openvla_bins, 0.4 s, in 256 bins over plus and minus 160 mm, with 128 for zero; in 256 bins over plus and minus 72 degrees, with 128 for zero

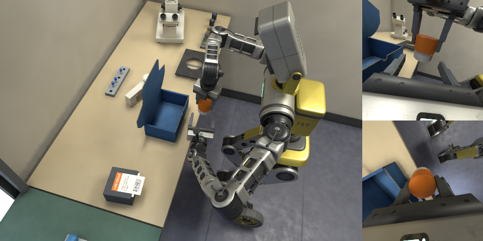R 107 -73 1266, -3 59 81, 88 40 -26, 59. L 98 -14 1270, 16 -80 58, 99 14 -7, 84. Base. Camera 1112, 3 -59 -81

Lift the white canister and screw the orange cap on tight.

128 128 128 128 128 128 108 133 103 147 128 128 128 194 128 128 128
